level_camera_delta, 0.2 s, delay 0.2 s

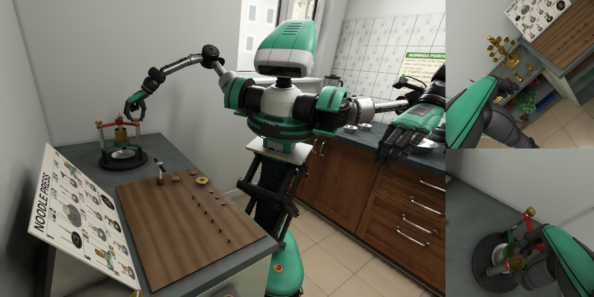R -390 303 1018, 0 100 0, -95 0 -30, 23, tips 14 28 124, 23 65 125, 6 67 125, -10 40 57, -22 41 52. L 447 218 518, 0 100 -1, 90 1 43, 96, tips 15 12 123, 21 -106 124, 4 -106 125, -13 -107 122, -28 -104 102. Base. Camera 539, 2 39 92, 100 -5 0

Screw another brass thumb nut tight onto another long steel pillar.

R500500502500440500505t501497500i500503500m500503500r500500501l501500500 L500500501 B500500500
